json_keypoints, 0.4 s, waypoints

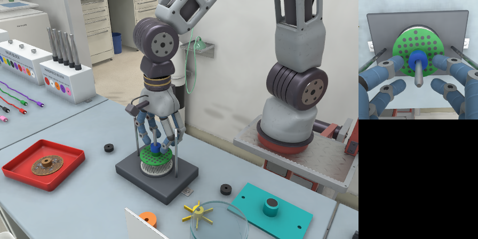R 687 -182 103, -1 0 -100, 2 -100 0, 36, tips 19 -26 147, 18 26 147, -18 25 147, -18 -26 147. Base. Camera 1080 207 511, -65 -54 -53, -64 77 0
{"arm": {"points": [688.0, -181.7, 223.2, 686.7, -153.6, 103.2, 687.8, -210.0, 103.3], "thumb": [18.6, -26.0, 146.8], "index": [18.4, 26.4, 147.0], "middle": [-18.4, 25.5, 146.8], "ring": [-18.4, -26.0, 146.5]}, "base": [0.0, 0.0, 0.000]}

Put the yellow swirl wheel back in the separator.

{"arm": {"points": [690.7, -174.0, 321.4, 689.5, -146.5, 201.4, 690.6, -201.9, 201.4], "thumb": [18.7, -26.1, 146.8], "index": [18.4, 25.5, 147.0], "middle": [-18.4, 25.1, 146.4], "ring": [-18.4, -25.0, 146.5]}, "base": [0.0, 0.2, 0.000]}
